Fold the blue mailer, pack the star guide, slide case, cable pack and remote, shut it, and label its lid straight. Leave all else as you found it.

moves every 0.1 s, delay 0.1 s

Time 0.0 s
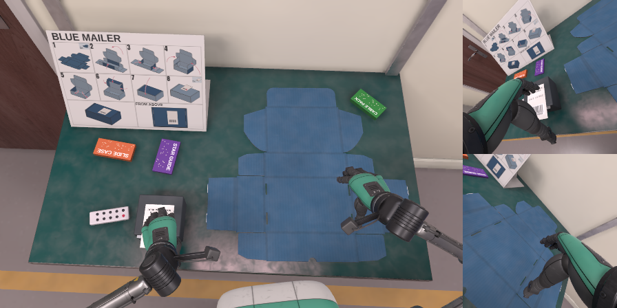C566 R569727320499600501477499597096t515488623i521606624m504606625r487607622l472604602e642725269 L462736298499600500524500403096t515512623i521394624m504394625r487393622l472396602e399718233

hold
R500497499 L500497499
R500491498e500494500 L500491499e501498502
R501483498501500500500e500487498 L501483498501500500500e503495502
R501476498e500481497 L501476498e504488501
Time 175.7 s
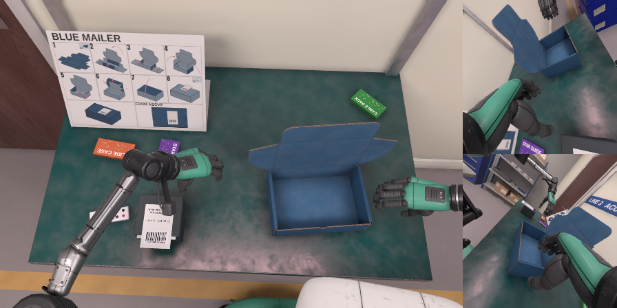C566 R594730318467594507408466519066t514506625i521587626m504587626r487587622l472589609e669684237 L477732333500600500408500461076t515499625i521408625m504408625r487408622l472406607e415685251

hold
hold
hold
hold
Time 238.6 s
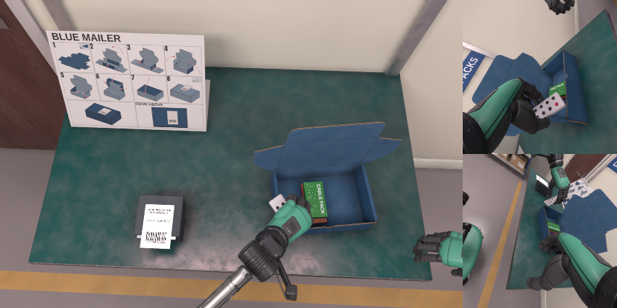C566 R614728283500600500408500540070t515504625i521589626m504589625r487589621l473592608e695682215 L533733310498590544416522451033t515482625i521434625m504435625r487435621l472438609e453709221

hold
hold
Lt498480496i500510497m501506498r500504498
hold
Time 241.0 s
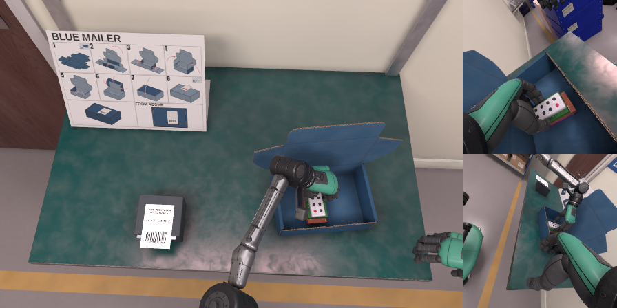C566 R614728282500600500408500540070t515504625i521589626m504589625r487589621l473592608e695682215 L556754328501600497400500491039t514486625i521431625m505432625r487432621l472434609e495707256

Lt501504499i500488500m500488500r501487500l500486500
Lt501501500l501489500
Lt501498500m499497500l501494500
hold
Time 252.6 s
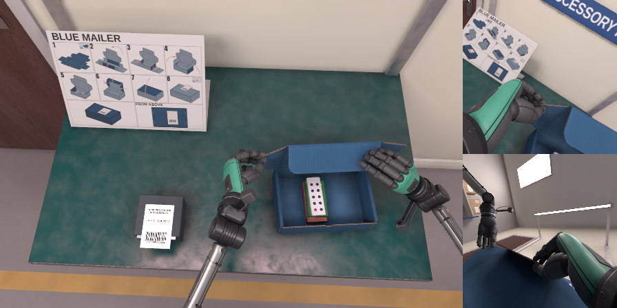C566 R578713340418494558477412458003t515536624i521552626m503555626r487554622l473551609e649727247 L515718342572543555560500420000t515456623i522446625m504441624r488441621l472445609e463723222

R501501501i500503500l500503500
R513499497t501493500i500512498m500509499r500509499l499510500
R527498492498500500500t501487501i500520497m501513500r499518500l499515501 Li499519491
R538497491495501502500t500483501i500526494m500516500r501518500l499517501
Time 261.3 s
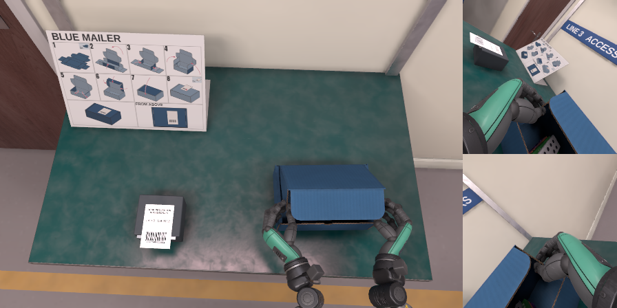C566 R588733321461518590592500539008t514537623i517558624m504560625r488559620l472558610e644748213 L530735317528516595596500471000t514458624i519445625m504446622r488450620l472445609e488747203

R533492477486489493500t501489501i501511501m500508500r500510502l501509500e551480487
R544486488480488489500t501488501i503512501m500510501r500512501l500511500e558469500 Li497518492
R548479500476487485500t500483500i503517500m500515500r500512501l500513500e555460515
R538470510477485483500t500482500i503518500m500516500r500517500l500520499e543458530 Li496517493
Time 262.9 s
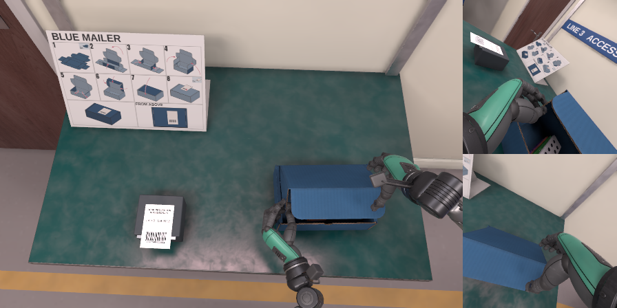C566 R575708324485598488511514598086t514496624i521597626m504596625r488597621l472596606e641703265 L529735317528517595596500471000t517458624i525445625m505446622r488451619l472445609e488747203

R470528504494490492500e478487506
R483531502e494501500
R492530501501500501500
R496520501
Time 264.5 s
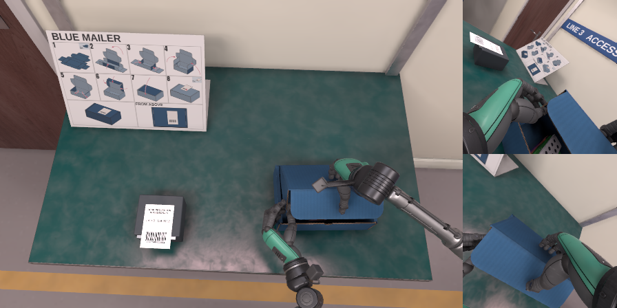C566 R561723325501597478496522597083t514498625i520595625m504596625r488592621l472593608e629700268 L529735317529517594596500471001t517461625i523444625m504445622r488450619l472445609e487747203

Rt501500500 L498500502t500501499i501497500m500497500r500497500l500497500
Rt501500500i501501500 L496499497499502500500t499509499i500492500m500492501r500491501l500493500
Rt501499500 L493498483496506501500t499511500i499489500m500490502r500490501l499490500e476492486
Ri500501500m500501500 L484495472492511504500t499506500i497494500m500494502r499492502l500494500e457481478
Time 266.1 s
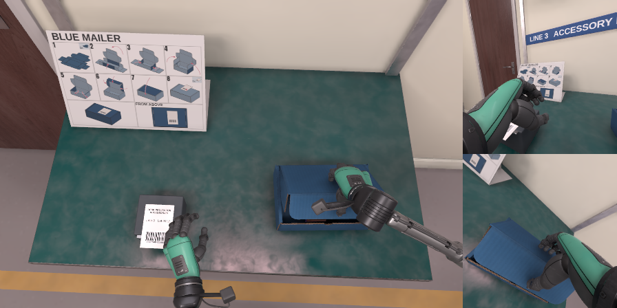C566 R561727325500600498497502600075t514502625i521590626m504591625r488590621l472592608e635704266 L474731303522559577553559439026t515474625i521432625m504433626r488433621l472430609e445702177

R501507499506501500500t501506500m500498500 L476513480507504517500e536539466
R501506500504501500500i500498500r500497500l500497500 L484508488506503511500e538540478
R501505501503500500500t501505500i500497500m500497500l500498500 L486507490505503510500
R501505500503500500500i500496500m500497500r500497500l500498500 L486508489504503510500
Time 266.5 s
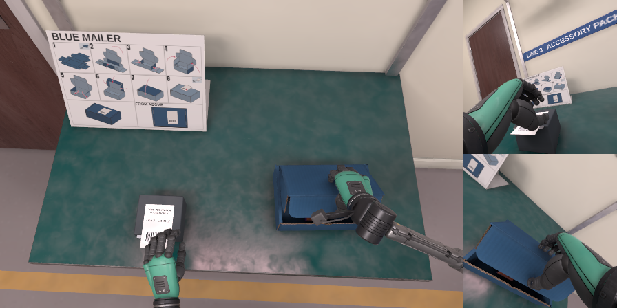C566 R561728324500600507497493600069t514505625i521589625m504590625r488587621l472588609e637707265 L463736296513556582532576443026t515474625i521432625m504433626r488433621l472430609e459719161

R501505500504500500500t502505500m500497500r500497500l500498500 L487507489505503510500
R501507500505500501500t501506500i500496500m500497500l500497500 L481511485507505515500
R501508500506501501500 L473518478510508522500e557536527
R501509499507501500500t501506500i500496500m500497500r500498500l500498500 L473523481511507521500e527518521
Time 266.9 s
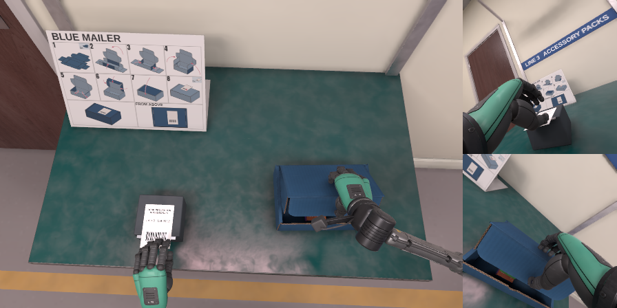C566 R561729325499599513497487599065t514507625i521586625m504587625r488583621l473585609e639708264 L455740290507552585514584447026t515474625i521432625m504433626r488433621l472430609e488742163

R500509499508500500500 L483525494507503512500e503506513
R501507499507500500500t501507500i500496500m500497500r500497500l500498500 L493520504502501504500e495501507
R501505500t502507500m500497500r500497500l500498500 L499511505e495499503
Ri500496500m500496500r500497500l500497500
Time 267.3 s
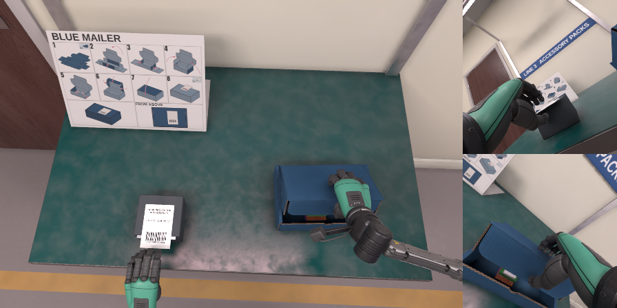C566 R561731324500597524497476597060t514510625i521584625m504585625r488581621l473583609e641710262 L449749287504547588498588453026t515474625i521432625m504433626r488433621l472430609e494746169

Rt502506500i500495500m500496500r500497500l500497500
Rr500499500
hold
hold
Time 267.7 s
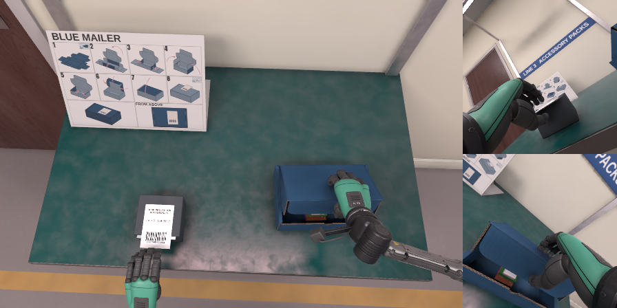C566 R561731324500597524497476597058t514510625i521583625m504583625r488580621l473580609e641710262 L449750287504547588498588453026t515474625i521432625m504433626r488433621l472430609e493746169

R501503500t501505500i499497500m500498500 L499499500
Rt501504500i499498500
Rt501502500i500499500
Rm500499500 L500500501
Rt501501500i500499500
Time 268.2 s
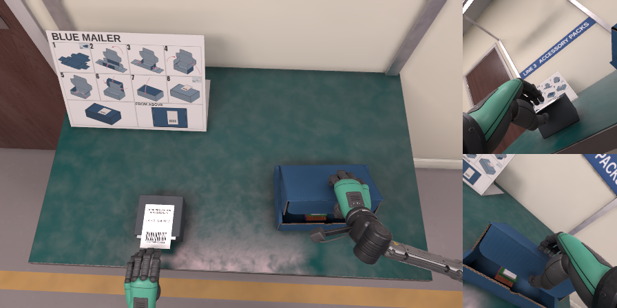C566 R561731324500597524497476597058t514510625i521583625m504583625r488580621l473579609e641710262 L449749287504547588498588453026t515474625i521432625m504433626r488433621l472430609e493746169

hold
Rt501501500i500499500r500501500
hold
hold
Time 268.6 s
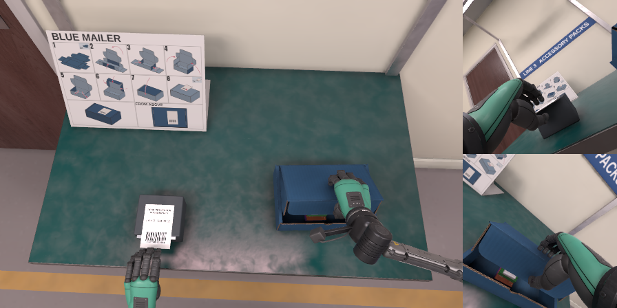C566 R561731324500597524497476597060t514508624i521583625m504584625r488580621l473579609e641710262 L449749287504547588498588453026t515474625i521432625m504433626r488433621l472430609e493746169

hold
R501506499502501501500 L501498510
R501509498505502501500 L502496520
R501510498507502500500 L502496523
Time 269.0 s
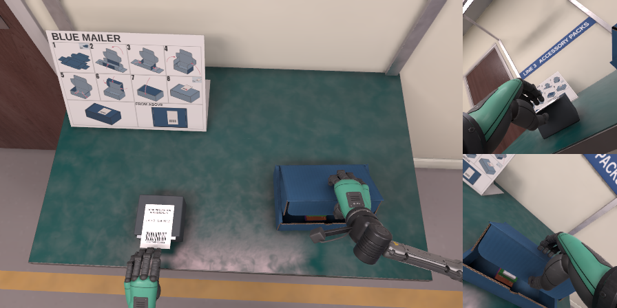C566 R561731324500597525497475597061t514508624i521583625m504584625r488581621l473579609e642710262 L449749288504547588498588453026t515474625i521432625m504433626r488433621l472430609e492746170

R501510498507501500500m500499500 L500499519t500496500i500501501m500503500r500502501l500503500
R501510498506501500500t501501500i500501500 L500500511t500493500i500504501m500506500r500504501l500505500
R501510497504501501500t501500500m500501500l500501500 L500500505i500504500r500504500
R501510497503501501500t501500500r500501500 Lt500494500i500507500m500506500r500506500l501505500
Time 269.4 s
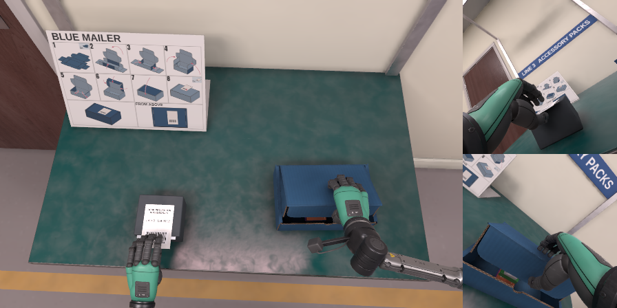C566 R561734323500594534498466594061t513507624i521583625m504583625r488581621l473579609e643713260 L449748296504547588498588453021t515471625i521433626m504435626r488434622l472433609e489747175

R501510496502500500500t500501500m500501500 Lt500494500i500507500m500506500r500506500l501505500
R501510496499500500500t501501500i500502500m500501500r500502500l500501500e503501499 Lt500494500i500506500m500506500r500505500
R501509495496500500500t501498500i500505500m500504500r500504500l500504500 Lt500494499i500507499m500506499r500506500l500504500
R501508495493501500500t501498500m500504500r500504500l500504500 Lt500494499i500507499m500506499r500506500l500504500
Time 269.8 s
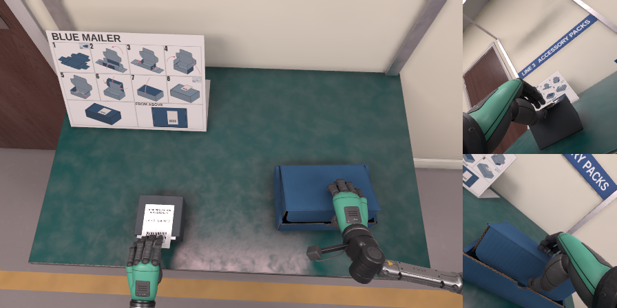C566 R561737321500593537498463593067t513504624i521585625m504586625r488582621l473580609e644714259 L449748296504547588498588453006t515463625i521441626m504443626r488441622l473439609e489747175

R501508494492501500500i500504500r500503500 Lt500495500i500506500m500505500r500506500l500504500
R501509495492501500500t501496500i500507500m500506500r500510500l501507500 Lt500497500m499500500r500505500l500505500
R501509496492500500500t501498501i500507501m500505501r500508500l500509499 Lt500496498i500501499m500501499r500504500l500506500
R501509496492500500500 Lt501490496i499503498m500502498l500505500
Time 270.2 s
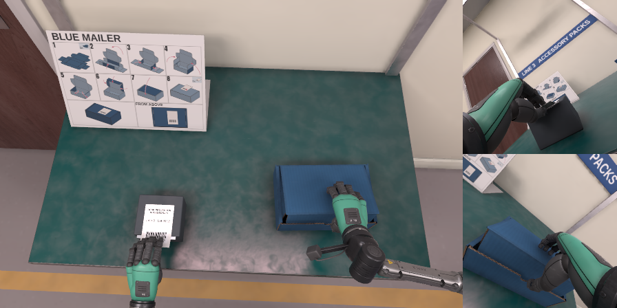C566 R561739319500596530499470596076t514502624i521591625m504593625r488588621l473586609e643714260 L449748296504547588498588453000t515461625i521447626m504447626r487447622l473444609e489747175

R501509497492500500500t500499500i500505500m500502501r500502500l499505498 Lt501487494i499505497m500503498r500503499
R501512497493501500500t500498500i500505500m500502501r500502500l500504498 Lr501503498
R501514498494501500500i500504499 Lt501487496i500506498m500504499r501504498l500502500
R502517498 Lt501487496i500505498
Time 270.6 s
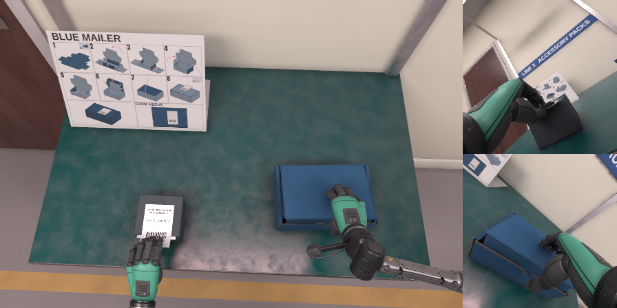C566 R561742317500598521499479598083t515499624i521596626m504598625r488595621l473593608e643715259 L449748296504547588498588453000t515459624i521447625m504447625r487448622l473448609e489747175

R501517499497500500500i500498500m499499500 L500499500t501488496r500503499
R501513500i500497500m499498500 L500495502
R502506500t500502500i500496500m499498500r500497500l499496501 L500489503
R504495502t500507500i500491500m500492501r500491500l499491501 L501484506
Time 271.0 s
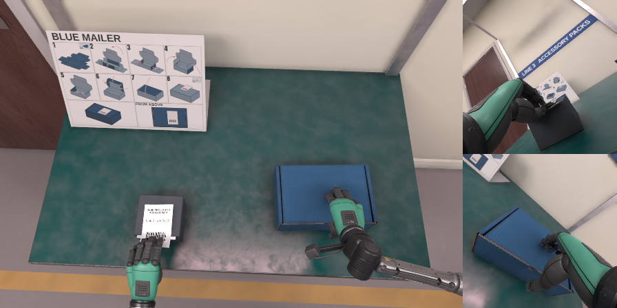C566 R561746316500598519499481598086t515498625i521598625m504599625r488596621l473593608e643716259 L449748296504547588498588453000t515458624i521447625m504448625r487449622l472450609e489746175

R508483504497498500500t500511500i500487500m500487501r500488500l499487501e508490503 L501480508t501494498i499505498m500501499
R516479509497488500500t500510499i500487500m500487500r500488500e523484500 L501476509
R525483512496478499500t500510500i500487500m500488500r500488500l500491499 L500472508
R531490514496472498500t500510500i500487500m500488500r500488500l500489500 L500470506
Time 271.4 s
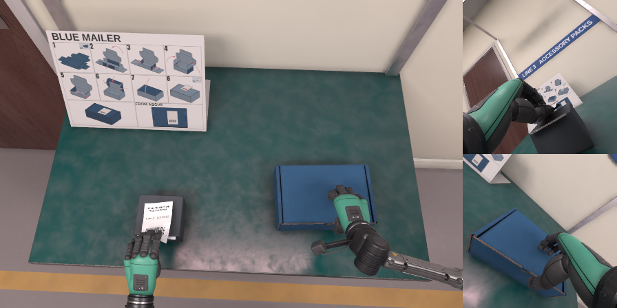C566 R564741318500599517492483598064t515508625i521585625m504588625r488584621l473579609e646713259 L449740299504547588498588453000t515458624i521446625m504448625r487451621l472450609e484744175

R534493516496470498500t500511500i500488500m500488500r500488500l500488500 L501470505
R535494518496470498500t500510500i500488500m500488500r500488500l500488500 L501473505499499500500e480488497
R534493518496470498500t500510500i500489500m500488500r500488500l500495500 L500478504e483489498
R534494517496470498500t500510500i500490500m500488500r500495500l500496500 L500487502500500500500e490493499
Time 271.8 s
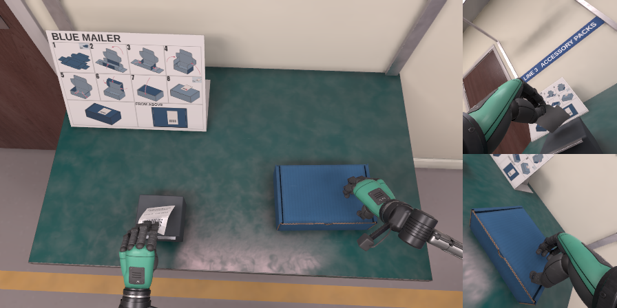C566 R577738324498599510454490588038t515520624i521570625m504573625r488570621l472566609e662706254 L450728302504547588498588453000t515458624i520446625m503448625r487451621l472450609e476739173

R534493517496470498500t500511500i500495500m500493500r500495500 Le496498500
R534494517496471498500t500504500i500497500m500495500r500497500
R533494517496471498500t500504500m500497500
R530495516496472498500i500498500m500499500 L500499500
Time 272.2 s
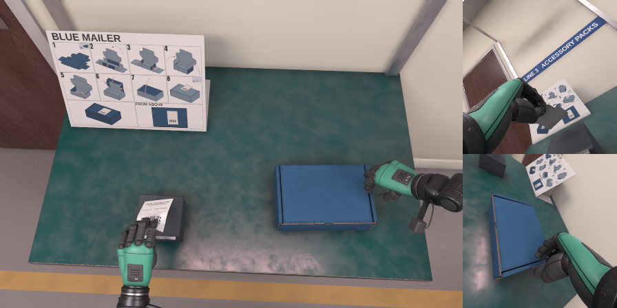C566 R591735330499600504422496562017t515531625i521561625m504563625r488562622l472562609e667701253 L450725303504547588498588453000t515458624i520446625m503448625r487451621l472450609e473738173

R526495513497475499500t501507498i500496499m500498499
R515497507498485499500t500502500i500499500m500499500
R506498502500494500500t500501500i500501500
hold
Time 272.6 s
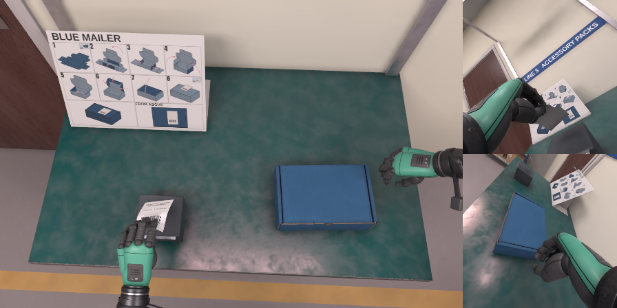C566 R601733335499600500407500536011t515534624i521558625m504560625r488560622l473562609e663699257 L450725303504547588498588453000t515458624i520446625m503448625r487451621l472450609e473738173

hold
R500500500500500499500 L514498503
L529496507t501496499i500504499
L543495510499499500500t500497499
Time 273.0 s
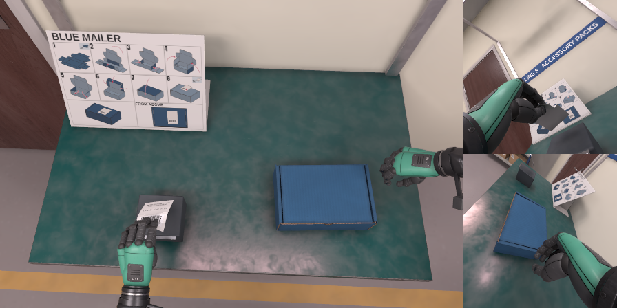C566 R601733335500600500406500533012t515534624i521560625m504560625r488560622l473562609e662699257 L451724303504547588498588453000t515458624i520446625m503448625r487451621l472450609e473738173

L549494511m501501500
L555494512
R500500500 L556496512500499501500i500503499
L557498512m500501499
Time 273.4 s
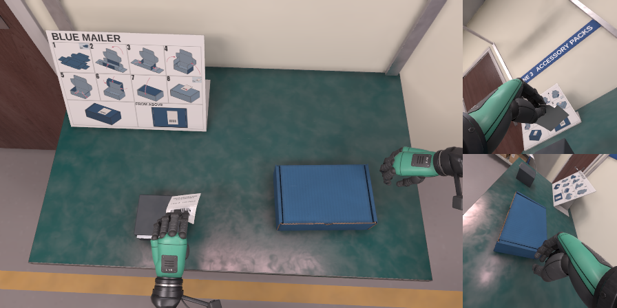C566 R601733335500600500406500533012t515534624i521560625m504560625r488560622l473562609e662699257 L471722308503547588499588453000t515458624i521447625m504448625r487451621l472450609e462728172

L556500512e481484533
L556501511499499500500e494500536
L557502511e507515536
L558503511500499500500e519527535
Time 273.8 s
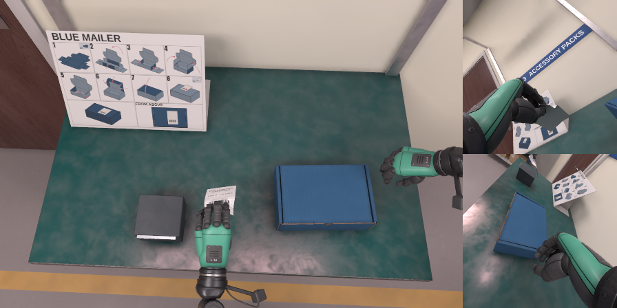C566 R601733336500600500406500533012t515534624i521560625m504560625r488560622l473562609e662698257 L491721312502546589499589454000t515458624i521447625m504448625r487451621l472450609e453721184

L559502512
L559503511
L559502511
L559502511500500501500e540525532
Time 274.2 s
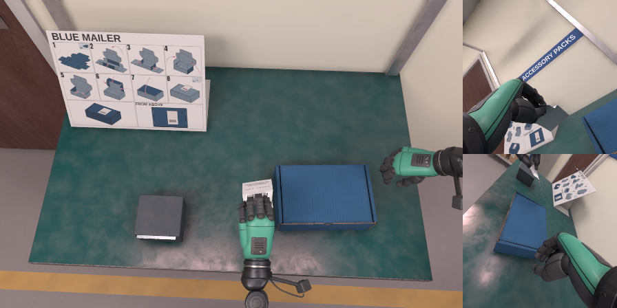C566 R601733336500600500406500533012t515534624i521560625m504560625r488560622l473562609e662699257 L514722317501547588500588453000t515458624i521447625m504448625r487451621l472450609e464733198

L559502512t501497499e542521532
L559502511t501498499e544518529
L558502511e546515526
L553502510i500502499e544510523
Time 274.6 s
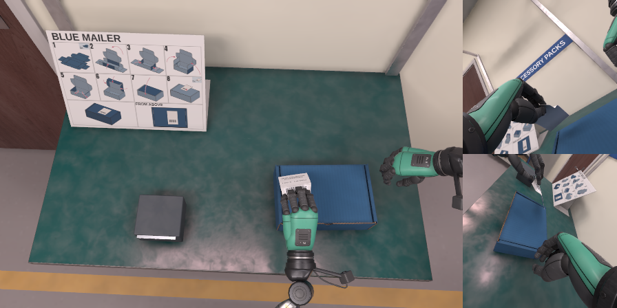C566 R601733336500600500406500533012t515534624i521560625m504560625r488560622l473562609e662699257 L541723322500547588500588453000t515459624i521447625m504448625r487451621l472450609e481742210

L547501509500500500500m500500501e539506519
L538501507e532503515
L529501505e524501511
L516501503
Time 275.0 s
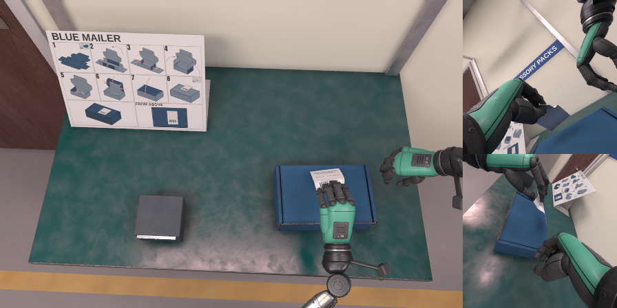C566 R601733336500600500406500533012t515534624i521560625m504560625r488560622l473562609e662699257 L561724326499547588500588453000t515459624i521447625m504447626r487451621l472450609e498745219

hold
hold
hold
hold
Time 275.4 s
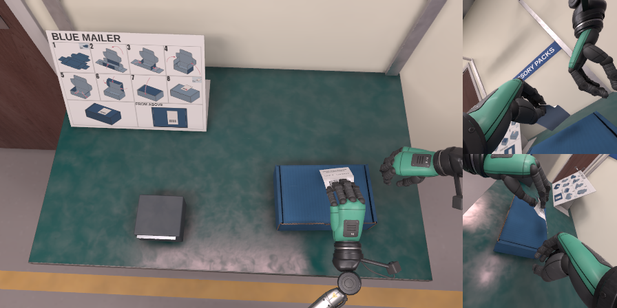C566 R601733336500600500406500533012t515534624i521560625m504560625r488560622l473562609e662699257 L565724327500547588500588453000t515459624i521447625m504447626r487451621l472450609e501746220

R496501501 L500504502500502503500
R493502502 L500508504500503506500
R490502502 L499511506500504508500
R488502503 L499511505500505508500
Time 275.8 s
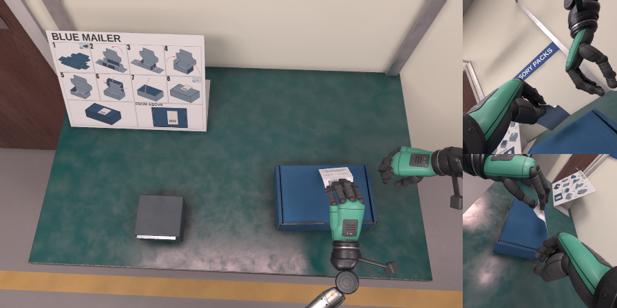C566 R600734336500600500406500533012t515534624i521560625m504560625r488560622l473562609e661699258 L565726327500547588495588453000t515459624i521447625m504447626r487451621l472450609e500745220

R488502503 L499511503
R488502503 L500511499
R489502503 L500512492
R490502503 L500513486
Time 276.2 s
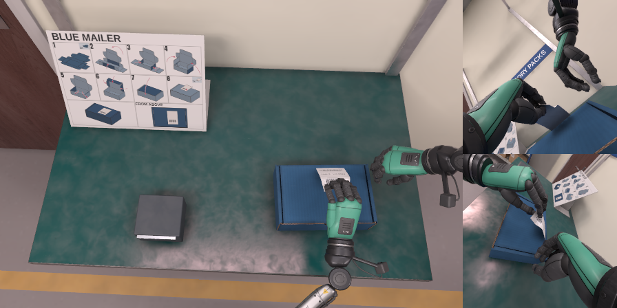C566 R595735337500600500406500533012t515534624i521560625m504560625r488560622l473562609e658699260 L565730329500547588487587453000t515459624i521447625m504447626r487451621l472450609e497744221

R491502502 L500514484m500501499
R491502502 L501514485
R492501502 L501515488e495501492
R493501501 L500514492e496500495
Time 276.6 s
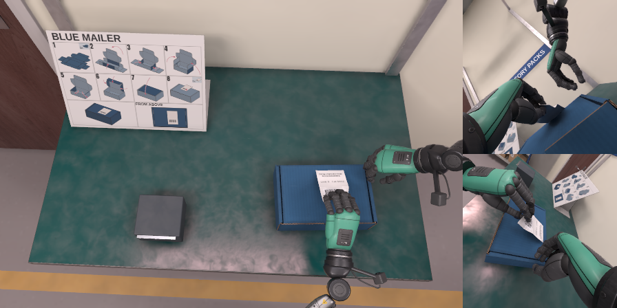C566 R591736338500600500406500533012t515534624i521560625m504560625r488560622l473562609e655700261 L565736323500547588487588453000t515459624i521447625m504448625r487451621l472450609e496746215

L499509497499500501500
R499501500 L500504499
L500500500500500500500
hold
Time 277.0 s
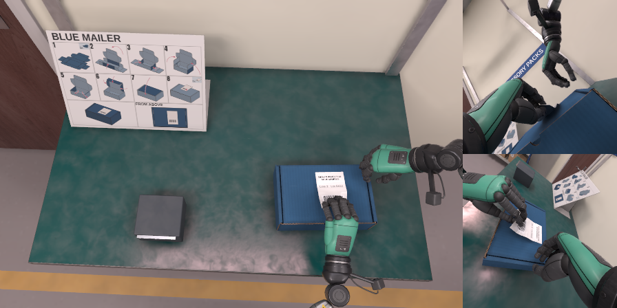C566 R589736339500600500406500533012t515534624i521560625m504560625r488560622l473562609e654700262 L565740321500548588487587453000t515459624i521447625m504448625r487451621l472450609e495746214

hold
R485501502 L500499500
R470502504
R457503506
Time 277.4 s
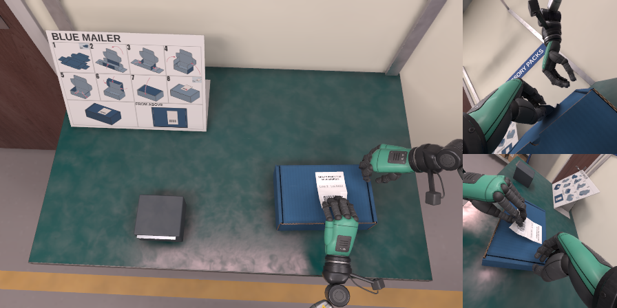C566 R588736339500600500406500534012t515534624i521560625m504560625r488560622l473562609e653700262 L565740321500547588487587453000t515459624i521447625m504448625r487451621l472450609e495746214

R455504506
R459507504500498500500 L500500499
R469511502501496500500e475498506 L500501499
R483516500 L501502499
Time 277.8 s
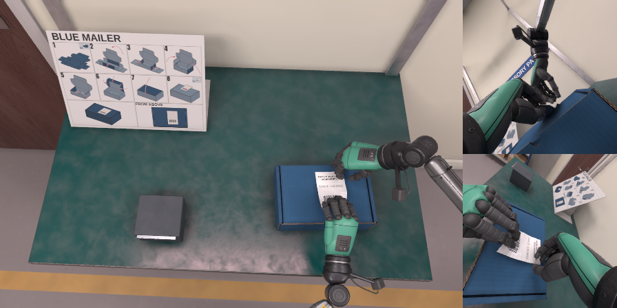C566 R571738342500600499405500532012t515534624i521560625m504560625r488560622l473562609e639699267 L565740321500547588487587453000t515459624i521447625m504448625r487451621l472450609e495746214

R494517500 L501503499
R500513500
R501511499
R500503500499500500500
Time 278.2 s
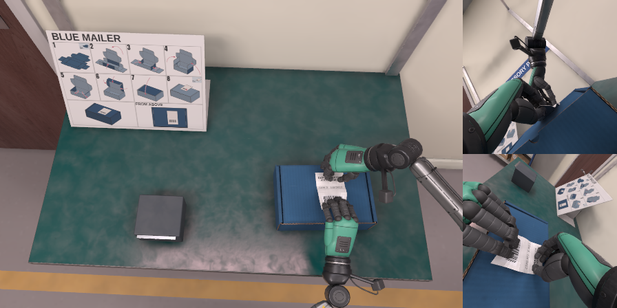C566 R566742342500600501405500530011t515533624i521559625m504559625r488560622l473562609e635700268 L565741320500547588487587453000t515459624i521447625m504448625r487451621l472450609e495746214

R496495500m500502501 Lt501496499i500503499
R487493499i500501501 Lt501497499
R480495499 Lt500498500i500502500
R485505499 L499497500t500499500i500501500
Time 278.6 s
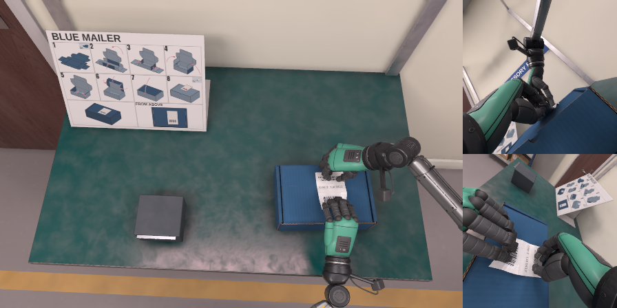C566 R565741342500600500405500530012t515533624i521560625m504560625r488560622l473562609e634699268 L565741321500547588487587453000t515459624i521447625m504448625r487451621l472450609e495747214

R494513499i500499500m500499500 L499497501t500501500i500499500m500499500r500499500l500499500
R500513500 L500497502t500502500i500498500m500498500r500498500l500498500
R502513499i500501500m500501500 L501498502t500503500i500497500m500497500r500497500l500497500
L500498502t500503500i500497500m500497500r500497500l500497500
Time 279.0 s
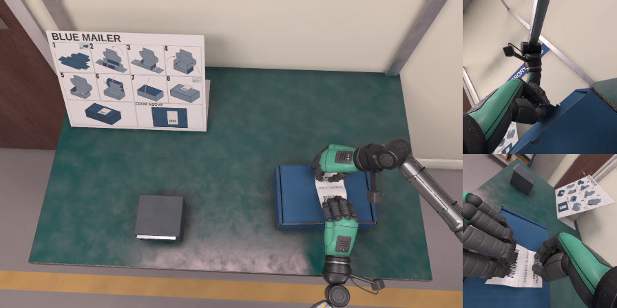C566 R560742342499600501405499530011t515533624i521559625m504559625r488560622l473562609e630700268 L565740321500547588487587453000t515460624i521446625m504447625r487451621l473449609e495746214

L500498502t500505500i500494500m500493500r500493500l500495500
Lt500507500m500493500r500492500l500489500
Rm500501501 Lt500507499i500496500r500491500
Lt500506499i500498500
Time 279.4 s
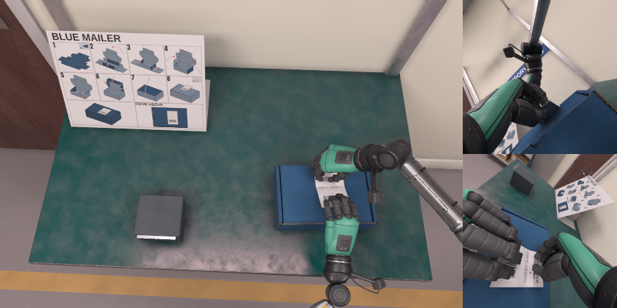C566 R560742342499600501405499530011t515534624i521559625m504559625r488560622l473562609e630700268 L565739321500547588487587453011t515466624i521441625m504440625r487444621l473443609e495746214

Ll500497500
Rm500502501
Lt499500500
R502509499i500501500 Lt499499500
